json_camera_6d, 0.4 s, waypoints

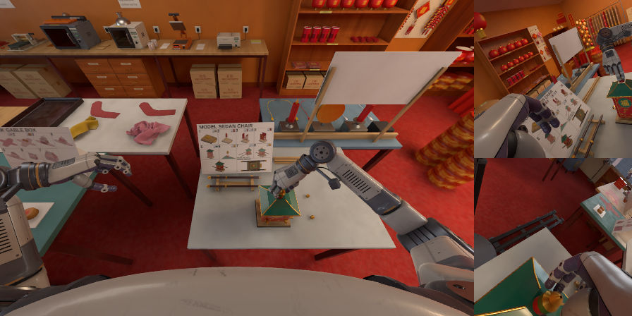R 178 135 626, 0 63 78, -96 22 -17, 33, tips 15 23 124, 24 71 125, 6 71 125, -10 40 65, -22 39 59. L -351 64 471, 47 47 75, -64 77 -8, 46, tips 15 -16 124, 24 -77 125, 6 -77 125, -10 -41 66, -22 -39 60. Base. Head 0 51. Camera 1612, 0 -63 -78
{"right": {"position": [0.178, 0.135, 0.626], "rotation": [0.277, 0.749, -0.603, -0.961, 0.219, -0.169], "gripper": 0.033, "thumb": [0.015, 0.023, 0.124], "index": [0.024, 0.071, 0.125], "middle": [0.006, 0.071, 0.125], "ring": [-0.010, 0.040, 0.065], "little": [-0.022, 0.039, 0.059]}, "left": {"position": [-0.351, 0.064, 0.471], "rotation": [0.607, 0.441, -0.661, -0.638, 0.766, -0.075], "gripper": 0.046, "thumb": [0.015, -0.016, 0.124], "index": [0.024, -0.077, 0.125], "middle": [0.006, -0.077, 0.125], "ring": [-0.010, -0.041, 0.066], "little": [-0.022, -0.039, 0.060]}, "base": [0.000, 0.000, 0.000], "head": [0.001, 0.895]}

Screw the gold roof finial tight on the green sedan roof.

{"right": {"position": [0.176, 0.134, 0.624], "rotation": [0.572, 0.639, -0.515, -0.820, 0.448, -0.356], "gripper": 0.019, "thumb": [0.015, 0.029, 0.124], "index": [0.024, 0.063, 0.125], "middle": [0.006, 0.063, 0.125], "ring": [-0.010, 0.040, 0.066], "little": [-0.021, 0.039, 0.059]}, "left": {"position": [-0.351, 0.065, 0.471], "rotation": [0.607, 0.441, -0.661, -0.637, 0.767, -0.074], "gripper": 0.048, "thumb": [0.015, -0.016, 0.124], "index": [0.024, -0.078, 0.125], "middle": [0.006, -0.079, 0.125], "ring": [-0.010, -0.041, 0.066], "little": [-0.021, -0.039, 0.060]}, "base": [0.000, 0.000, 0.000], "head": [0.002, 0.895]}
